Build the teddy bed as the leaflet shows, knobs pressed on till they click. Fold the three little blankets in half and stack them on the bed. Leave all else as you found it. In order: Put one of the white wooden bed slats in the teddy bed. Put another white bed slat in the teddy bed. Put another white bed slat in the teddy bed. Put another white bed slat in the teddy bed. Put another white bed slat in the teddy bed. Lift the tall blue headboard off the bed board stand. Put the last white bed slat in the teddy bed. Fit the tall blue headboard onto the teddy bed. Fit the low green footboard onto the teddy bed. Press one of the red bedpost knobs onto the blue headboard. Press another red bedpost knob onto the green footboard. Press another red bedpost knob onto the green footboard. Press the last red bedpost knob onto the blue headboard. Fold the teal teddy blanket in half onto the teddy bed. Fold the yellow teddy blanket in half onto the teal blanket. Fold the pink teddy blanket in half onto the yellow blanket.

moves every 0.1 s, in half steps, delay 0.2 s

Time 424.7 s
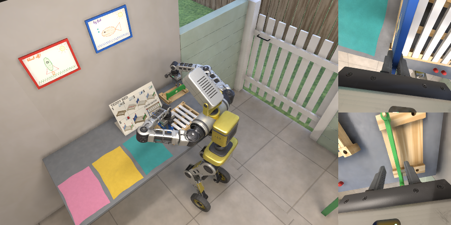C548 R485866653500600500438500578045e548805619 L469861527500600500572500569012e436793465

L500510500
L500510500
L500510500
L499508501
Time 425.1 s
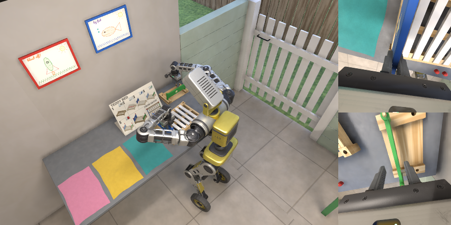C548 R485866653500600500438500578045e548805619 L469864527500600500572500569012e435794465

L499508501
hold
hold
L501504499500500500533
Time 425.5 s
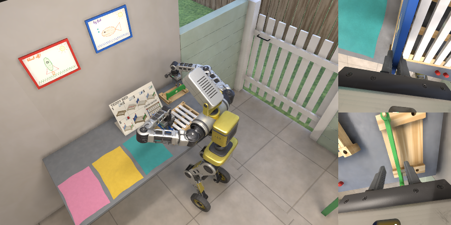C548 R485866653500600500438500578045e548805619 L469866527500600500572500569012e435795465

hold
hold
L500500500
hold
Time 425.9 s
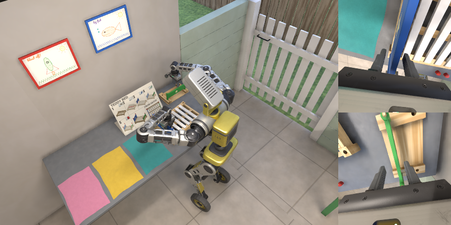C548 R485866653500600500438500578045e548805619 L469866527500600500572500569045e435796465

hold
R504508504 L500492500
R508518509 L500480500
R517532514 L500466500
R521542516 L500454500
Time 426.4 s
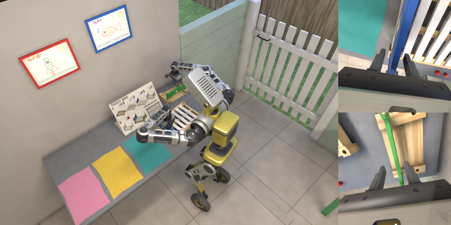C548 R486867654500600500438500578045e549805619 L469865527500600500572500569045e435795465

R520544517 L500442500e507468490
R515542513500498500500 L500432500e510462490
R510538507 L507428493
R504536504 L516432485
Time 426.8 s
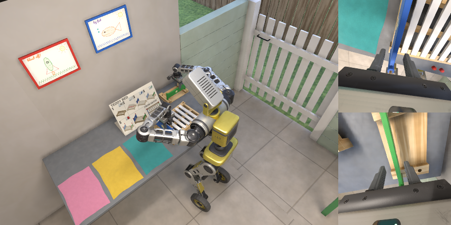C548 R490876657500600500438500578045e550809620 L469854527500600500572500569045e436790464

R501534501 L519446479
R499532499 L519462479
R500528500 L516474485
R500522500 L510484490
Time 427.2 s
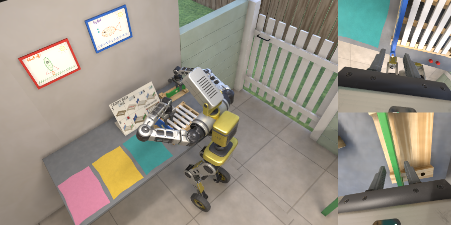C548 R491884658500600500437500578045e550814620 L472840524500600500572500569045e438784460

R500512500
L500498500
hold
hold
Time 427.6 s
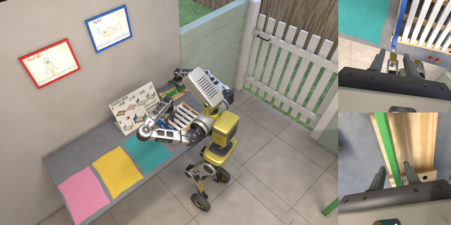C548 R491888658500600500437500578045e549816619 L474837522500600500572500569045e439782459

R500500500500500500460
R500500500500500500460
R500500500500500500460
R500500500500500500487
hold
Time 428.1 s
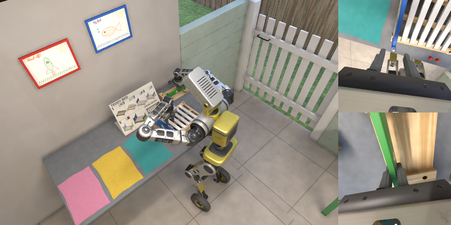C548 R491888658500600500437500578012e549816619 L474837522500600500572500569045e439782459

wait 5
R500490500
R500482500
R500476500
R501474499
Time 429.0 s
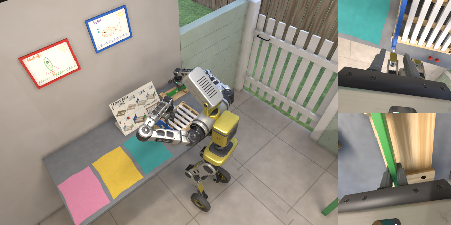C548 R491887658500600500437500578012e549816619 L474837522500600500572500569045e439782459

R500472500
R500470500e503478503
R500462500
R500450500
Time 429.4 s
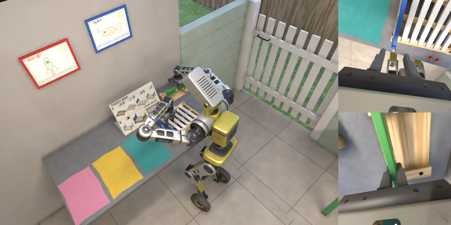C548 R491881658500600500437500578012e551813620 L474837522500600500572500569045e439782459

R503438492
R509434486500504500500
R514450477500516500500
R520472466499528501500
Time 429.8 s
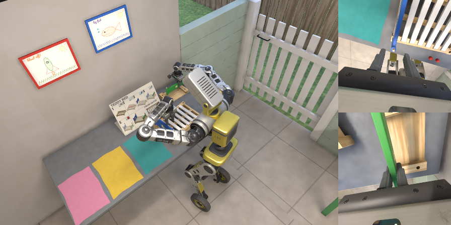C548 R491869656500600500438500578012e553807621 L474837522500600500572500569045e439782459

R524486456497532500500
R526490452499532499500e544480507
R526494449500532500500
R527496448499532501500
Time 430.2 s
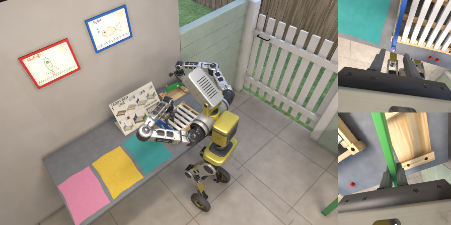C548 R496863649500600500455500589012e562802623 L474837522500600500572500569045e439782459

R529496449497534500500
R529494449499534499500
R529494449500532500500
R527496451500532500500
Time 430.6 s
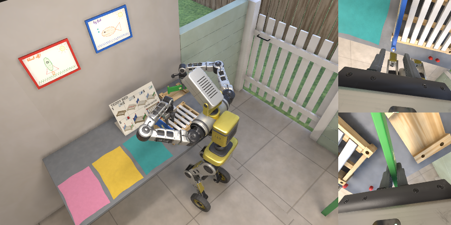C548 R502862637500600500479500598012e572800625 L474837522500600500572500569045e439782459

R526496449499534499500
R524498448499534499500
R523500446499532501500e523490497
R522500448499532501500e520490497
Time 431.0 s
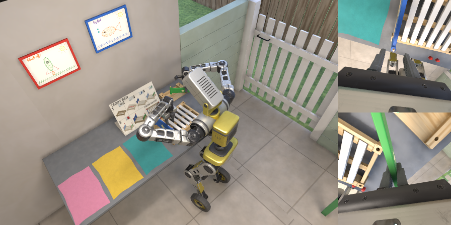C548 R508861626500600500505500600012e579799625 L474837522500600500572500569045e439782459

R522500448500532500500
R523502446499532499500
R522504445499534499500
R520502446500534500500
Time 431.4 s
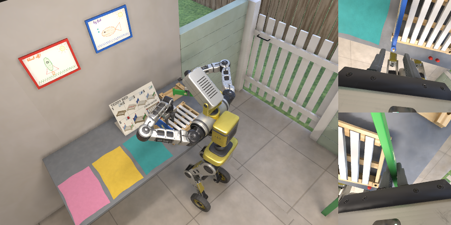C548 R514861614500600500529500596012e584798625 L474837522500600500572500569045e439782459

R520502446500532500500
R520502446499532501500
R520502446499532501500
R520504449500532500500
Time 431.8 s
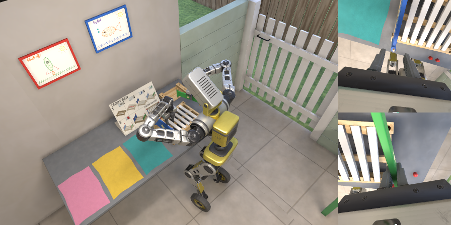C548 R518862602500600500552500585012e586798624 L474837522500600500572500569045e439782459

R516506459500526500500
R510510470499520499500
R507522482499512499500
R504532490
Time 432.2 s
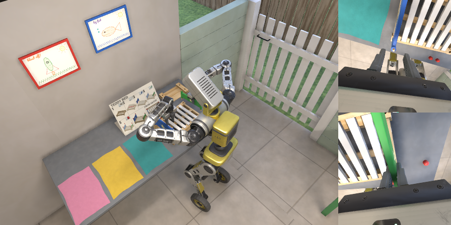C548 R522863592500600500570500572012e586798624 L474837522500600500572500569045e439782459

R501530496e493506501
R501522499e494500500
R500510500
hold
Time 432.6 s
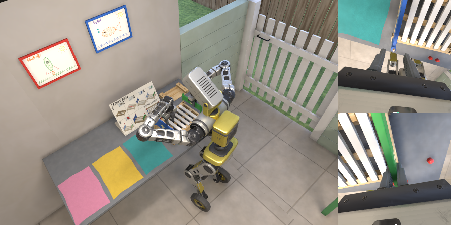C548 R523870590500600500572500569012e584800625 L474837522500600500572500569045e439782459

hold
hold
R499506501
R499512501
R499512501
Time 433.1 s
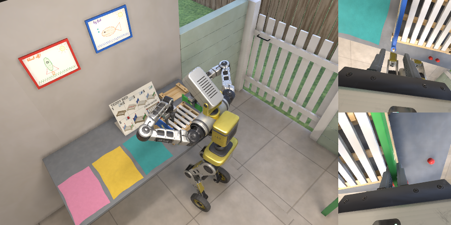C548 R523870590500600500572500569012e584800625 L474837522500600500572500569045e439782459

R500510500
R500510500
R500510500
R500510500
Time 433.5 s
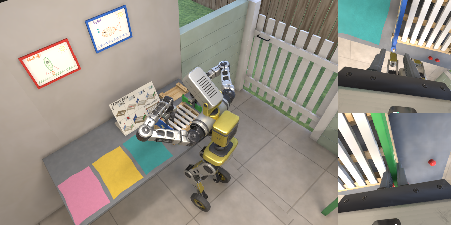C548 R523873590500600500572500569012e583801625 L474837522500600500572500569045e439782459

R500512500
R500512500
R500512500
R500512500
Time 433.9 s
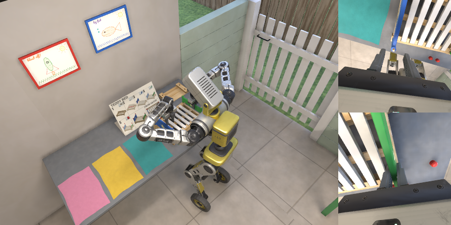C548 R523876590500600500572500569012e583802625 L474837522500600500572500569045e439782459

R500510500
R500506500
hold
hold
R500506500500500500529
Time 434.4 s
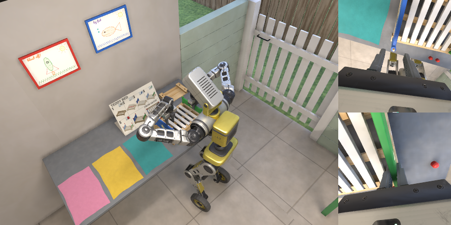C548 R523878590500600500572500569012e582803625 L474837522500600500572500569045e439782459

hold
hold
hold
hold
hold
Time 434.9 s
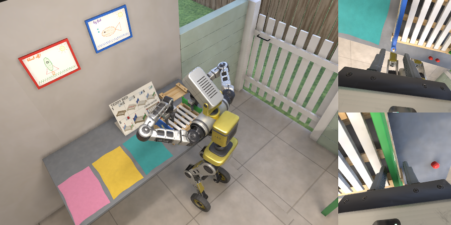C548 R523879590500600500572500569041e582804625 L474837522500600500572500569045e439782459

R500490500
R500480500
R500466500
R500452500
R499436501
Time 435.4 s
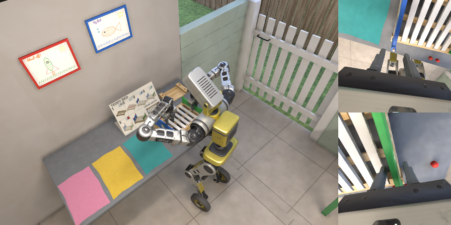C548 R523877590500600500572500569041e583803625 L474837522500600500572500569045e439782459

R492430500
R469442497500498500500e475466497
R443460497500494500500
R426482497500492500500
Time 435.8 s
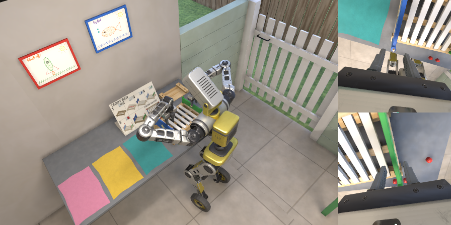C548 R522863590500600500572500569041e585798625 L474837522500600500572500569045e439782459

R419498495500492500500
R417504495500492500500
R417504495500492500500
R417506495501492501500
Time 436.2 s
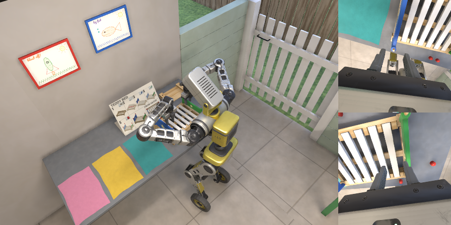C548 R507858589500600500568500573041e570794623 L474837522500600500572500569045e439782459

R417506495501492501500
R418508497501492501500e432502474
R419512498500492503500e435504471
R421522502500494503500
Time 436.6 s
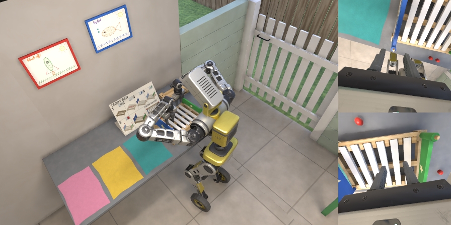C548 R488859588501600500564500577041e552794619 L474837522500600500572500569045e439782459

R422530504500494500500
R424534505500494500500
R425536507501494501500
R426538508501492501500
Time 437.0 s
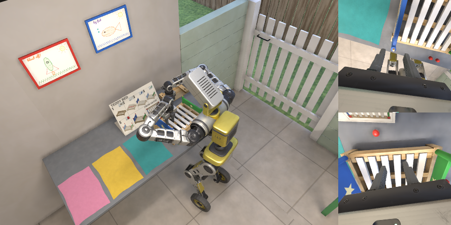C548 R471864588501600500559500580041e537798612 L474837522500600500572500569045e439782459

R429540508501494501500
R441550505501496501500
R458558505501496501500
R477558505
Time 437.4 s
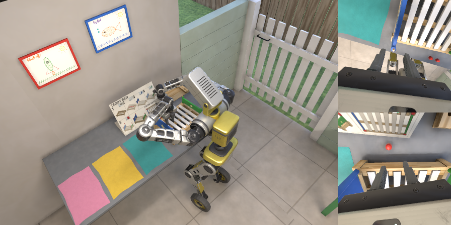C548 R454872589501600500556500583041e524806601 L474837522500600500572500569045e439782459

R493552504
R499538501e496514493
R500522500
R500510500
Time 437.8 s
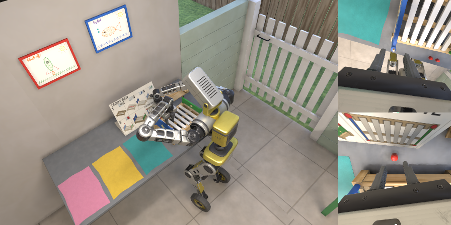C548 R448884589501600500554500584041e518814594 L474837522500600500572500569045e439782459

hold
hold
hold
R500506500
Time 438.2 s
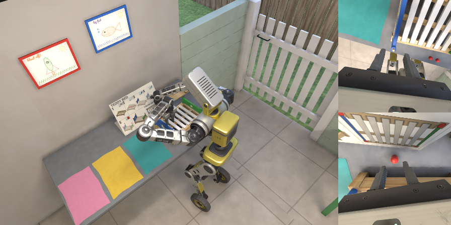C548 R448887589500600500554500584041e518815594 L474837522500600500572500569045e439782459

R500516500
R500528500
R500534500
R500534500
R500530500
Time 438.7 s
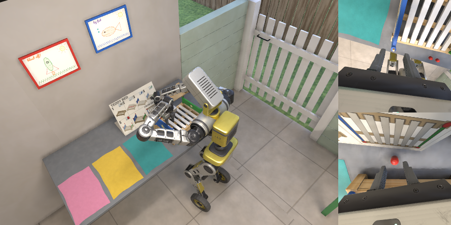C548 R448891589500600500554500584041e518817593 L474837522500600500572500569045e439782459

R500530500
R500528500
R500522500
R500514500
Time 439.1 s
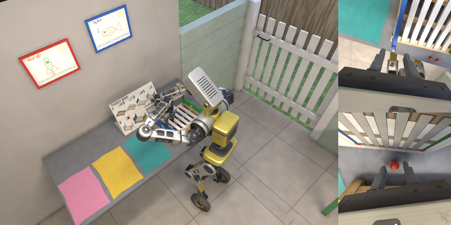C548 R448898589500600500554500584041e517822591 L474837522500600500572500569045e439782459

R500508500
R500504500
hold
hold
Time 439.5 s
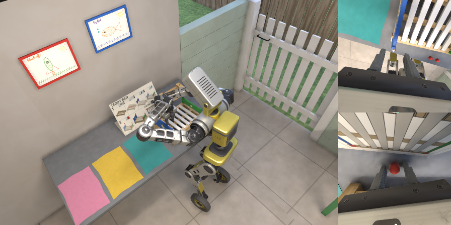C548 R448901589500600500554500584041e517824589 L474837522500600500572500569045e439782459

R500500500500500500460
hold
hold
hold
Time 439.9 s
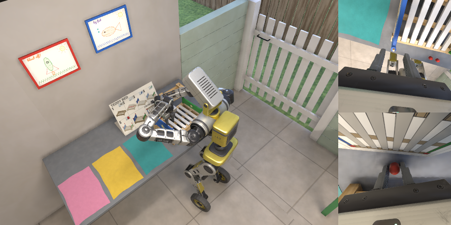C548 R448902589500600500554500584023e517824589 L474837522500600500572500569045e439782459

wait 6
R500490500
R500478500
R500462497
R500448497
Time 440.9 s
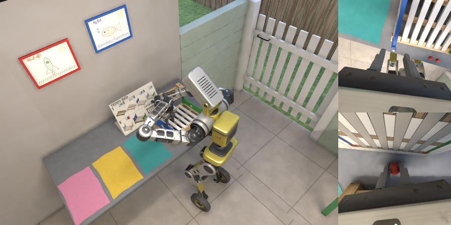C548 R448900589500600500554500584023e517824590 L474837522500600500572500569045e439782459

R501430499e508450520
R501420499
R501416499
R501414496
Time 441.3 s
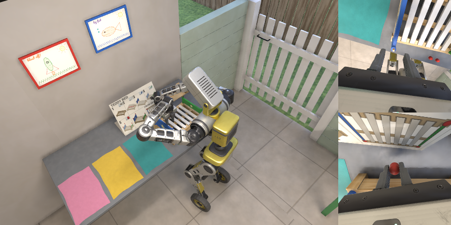C548 R448887589500600501554500584023e518816593 L474837522500600500572500569045e439782459

R500414492
R500416486
R499418476e501450493
R497420466
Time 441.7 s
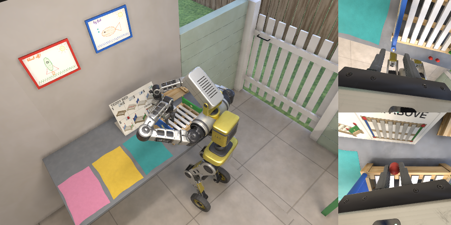C548 R449868587500600500554500584023e520806596 L474837522500600500572500569045e439782459

R495424458
R493428456
R489440452
R485454448
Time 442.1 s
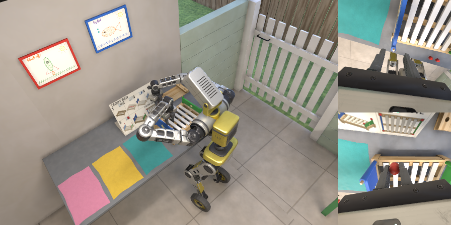C548 R448850579500600500554499584023e519796594 L474837522500600500572500569045e439782459

R481470443
R476484442
R476492445
R478498452
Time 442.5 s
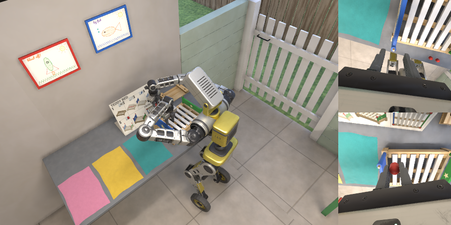C548 R444841567501600500554499584023e515791585 L474837522500600500572500569045e439782459

R485500465
R490500479
R496500490
R499500496499500501500
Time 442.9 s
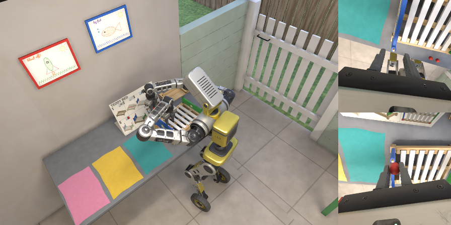C548 R440840558501600500554499584023e510792575 L474837522500600500572500569045e439782459

hold
hold
R500510500e500498500
R500520500
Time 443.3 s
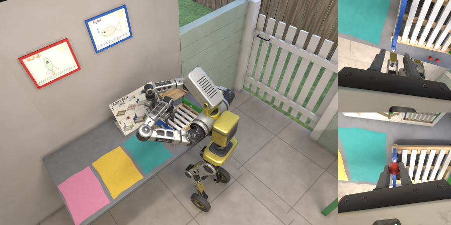C548 R440840557500600500554500584023e510792574 L474837522500600500572500569045e439782459

R500526500
R500530500 L500500500
R500524500
R500516500
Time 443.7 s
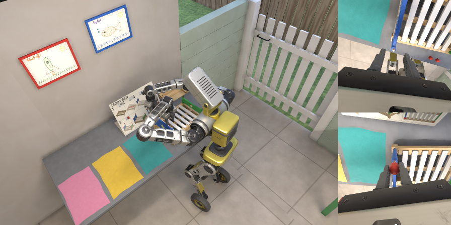C548 R440845557500600500554500584023e510793575 L474837522500600500572500569045e439782459

R500510503
R499508501
R500508500
R501508499
